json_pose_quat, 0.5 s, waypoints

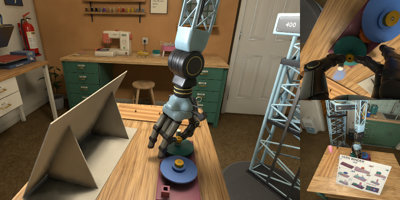R 653 -67 61, 0 0 -100, 100 6 0, 20, tips 0 -23 158, 30 94 176, 0 20 160, -30 95 176. Camera 1010 380 463, -43 -81 -40, -89 46 2
{"arm": {"position": [0.653, -0.067, 0.061], "rotation": [0.000, -0.686, -0.727, 0.002], "gripper": 0.020, "thumb": [0.000, -0.023, 0.158], "index": [0.030, 0.094, 0.176], "middle": [0.000, 0.020, 0.160], "ring": [-0.030, 0.095, 0.176]}}

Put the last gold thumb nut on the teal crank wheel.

{"arm": {"position": [0.653, -0.067, 0.049], "gripper": 0.006, "thumb": [0.000, -0.019, 0.155], "middle": [0.000, 0.013, 0.157], "ring": [-0.030, 0.095, 0.177]}}
